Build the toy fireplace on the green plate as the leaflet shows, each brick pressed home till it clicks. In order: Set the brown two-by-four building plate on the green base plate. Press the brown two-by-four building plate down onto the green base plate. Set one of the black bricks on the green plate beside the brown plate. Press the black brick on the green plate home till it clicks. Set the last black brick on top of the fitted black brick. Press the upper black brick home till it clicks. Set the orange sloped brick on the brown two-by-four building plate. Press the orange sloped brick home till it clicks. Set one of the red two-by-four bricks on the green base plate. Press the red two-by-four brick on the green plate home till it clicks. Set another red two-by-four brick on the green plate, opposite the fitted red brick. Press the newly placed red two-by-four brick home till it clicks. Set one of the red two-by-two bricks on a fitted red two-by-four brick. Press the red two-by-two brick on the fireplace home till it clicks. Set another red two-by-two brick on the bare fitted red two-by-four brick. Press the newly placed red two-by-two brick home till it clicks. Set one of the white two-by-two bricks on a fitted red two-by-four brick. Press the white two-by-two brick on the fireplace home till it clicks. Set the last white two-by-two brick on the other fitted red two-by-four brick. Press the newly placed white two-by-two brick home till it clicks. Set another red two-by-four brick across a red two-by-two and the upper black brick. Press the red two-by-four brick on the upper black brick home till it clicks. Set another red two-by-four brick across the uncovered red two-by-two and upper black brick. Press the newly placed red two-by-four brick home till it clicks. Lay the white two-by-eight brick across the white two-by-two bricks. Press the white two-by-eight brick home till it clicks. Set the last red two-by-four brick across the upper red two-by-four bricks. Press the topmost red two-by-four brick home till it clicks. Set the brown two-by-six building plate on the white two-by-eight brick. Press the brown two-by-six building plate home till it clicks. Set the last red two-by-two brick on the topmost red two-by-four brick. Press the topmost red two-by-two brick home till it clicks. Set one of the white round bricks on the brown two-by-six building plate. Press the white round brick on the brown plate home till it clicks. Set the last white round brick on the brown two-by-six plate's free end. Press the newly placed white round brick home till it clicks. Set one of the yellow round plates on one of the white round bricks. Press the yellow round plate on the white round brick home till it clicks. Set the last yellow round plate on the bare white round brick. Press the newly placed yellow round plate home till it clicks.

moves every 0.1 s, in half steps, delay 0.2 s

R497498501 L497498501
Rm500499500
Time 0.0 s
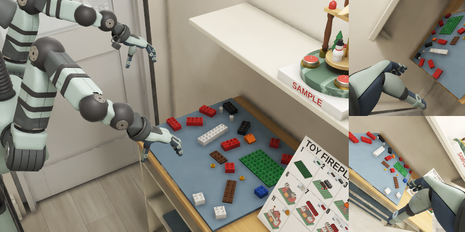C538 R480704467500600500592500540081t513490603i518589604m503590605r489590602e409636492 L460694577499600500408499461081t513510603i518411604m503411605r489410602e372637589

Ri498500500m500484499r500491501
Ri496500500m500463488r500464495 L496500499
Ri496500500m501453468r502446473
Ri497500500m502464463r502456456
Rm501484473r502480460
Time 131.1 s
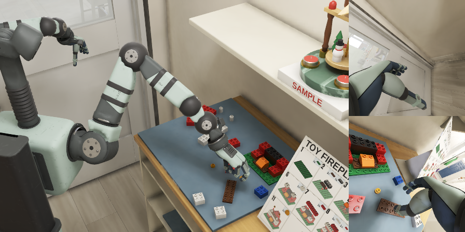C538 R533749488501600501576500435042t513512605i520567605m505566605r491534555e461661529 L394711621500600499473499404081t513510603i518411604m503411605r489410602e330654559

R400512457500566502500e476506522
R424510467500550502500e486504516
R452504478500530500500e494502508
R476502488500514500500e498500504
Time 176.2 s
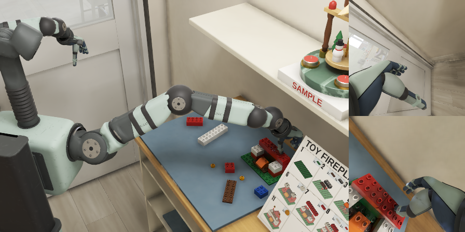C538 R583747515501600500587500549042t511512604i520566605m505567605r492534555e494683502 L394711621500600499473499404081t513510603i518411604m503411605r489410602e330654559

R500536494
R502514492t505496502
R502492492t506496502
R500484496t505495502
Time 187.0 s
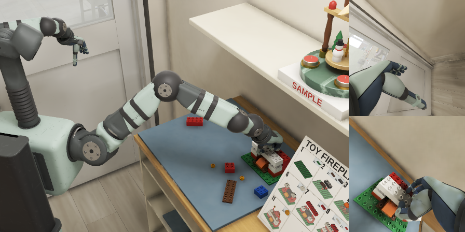C538 R566749515495599510588500547017t514518591i515557592m505538553r492536548e485670502 L394711621500600499473499404081t513510603i518411604m503411605r489410602e330654559

R498500498
hold
hold
hold
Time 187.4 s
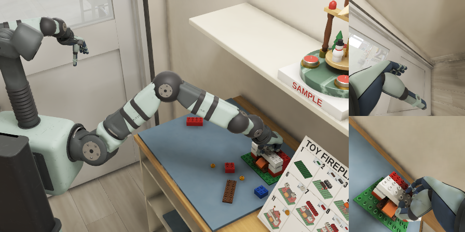C538 R566750515495599510588500547017t514518591i515557592m505538553r492536548e486671502 L394711621500600499473499404081t513510603i518411604m503411605r489410602e330654559

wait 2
R496498500
hold
R496498498
hold
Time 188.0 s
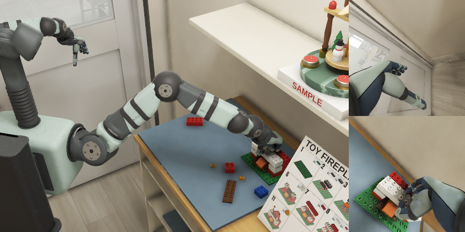C538 R566750515495599510588500547017t514518591i515557592m505538553r492536548e486671502 L394711621500600499473499404081t513510603i518411604m503411605r489410602e330654559

hold
R498494498
hold
hold
hold
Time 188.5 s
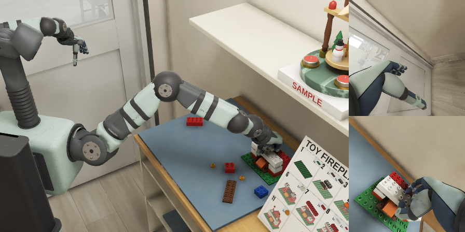C538 R566749515495599510588500547017t514518591i515557592m505538553r492536548e486671502 L394711621500600499473499404081t513510603i518411604m503411605r489410602e330654559

hold
R496500498
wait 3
R498496498
R498494498
hold
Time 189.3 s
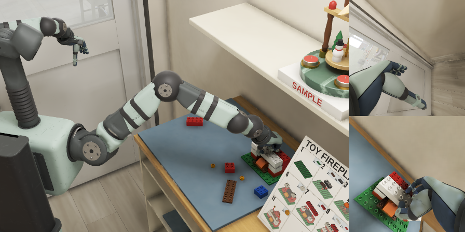C538 R566750515495599510588500547017t514518591i515557592m505538553r492536548e486671502 L394711621500600499473499404081t513510603i518411604m503411605r489410602e330654559

R498498500
R498500500
hold
Rt500505498i501490495r500501499
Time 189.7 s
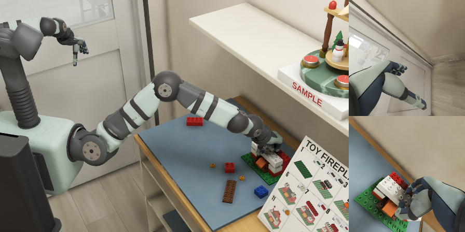C538 R566749515495599510588500547017t514518591i515557592m505538553r492536548e486670502 L394711621500600499473499404081t513510603i518411604m503411605r489410602e330654559

hold
hold
Rt500503499i501495498
R498498498t500500499i500500501r500499501
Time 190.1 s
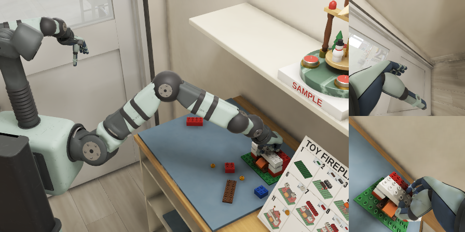C538 R566749515495599510588500547017t514518592i515557592m505538553r492536547e486671502 L394711621500600499473499404081t513510603i518411604m503411605r489410602e330654559

Ri500501500
Rt500499499i500502500
Rt500498500
Rt500497500i500505500m500499503r500499502
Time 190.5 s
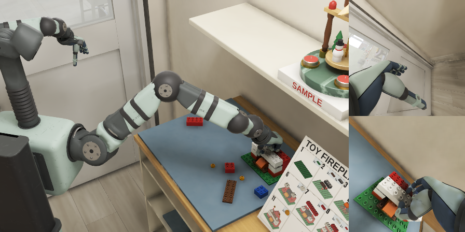C538 R566750515495599510588500547017t514518591i514557593m505538553r492536547e486671502 L394711621500600499473499404081t513510603i518411604m503411605r489410602e330654559

Rt499494500i499507500m500500505r500499504
Rt498495500i499507500m500500505r500499505
Rt499497499i499505499m500500505r500499505
Rm500500504
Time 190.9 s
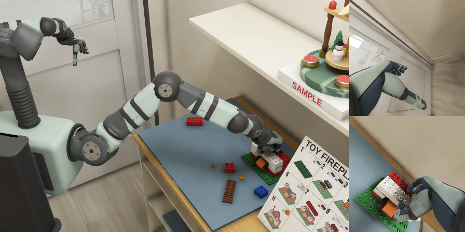C538 R566749515495599510588500547021t514515591i514561592m505537554r492535549e486671502 L394711621500600499473499404081t513510603i518411604m503411605r489410602e330654559

R500494500498500500500m500499504r500500503
R504490504494500498500
R510490510492500496500
R518494514492500494500
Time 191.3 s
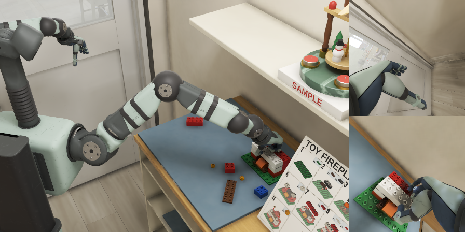C538 R566749515495599509588500547028t513512590i513567591m505537561r492534555e486671502 L394711621500600499473499404081t513510603i518411604m503411605r489410602e330654559

R520496514492500494500
R514500510492500496500
R506504506492500496500
R500508500
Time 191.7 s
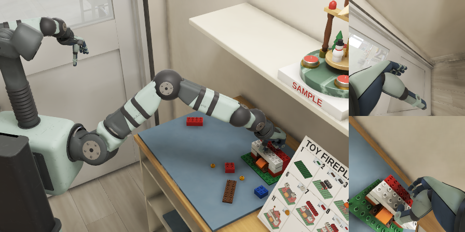C538 R570748517498600503588500547027t513512590i513567591m505536562r492534556e486672506 L394711621500600499473499404081t513510603i518411604m503411605r489410602e330654559

R498512498
R498520498
R498526498t502500500
R498536498
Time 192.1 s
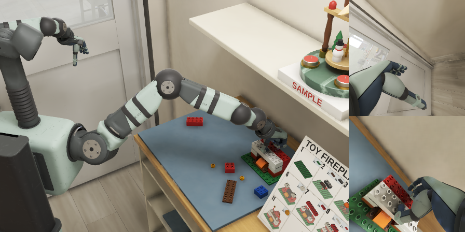C538 R571750518500600500588500547027t513512590i513567591m505536562r492534556e487673508 L394711621500600499473499404081t513510603i518411604m503411605r489410602e330654559

R500540498
R498540498t503499501
R498528496
R500506496t504498501
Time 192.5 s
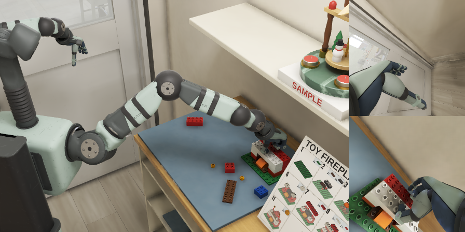C538 R571751518501600499588500547026t512513590i513567591m505536562r492534556e488675509 L393711621500600499473499404081t513510603i518411604m503411605r489410602e330654559

R500486496
R498468498t503498501
R494460498t502499501
R492468498t499500500
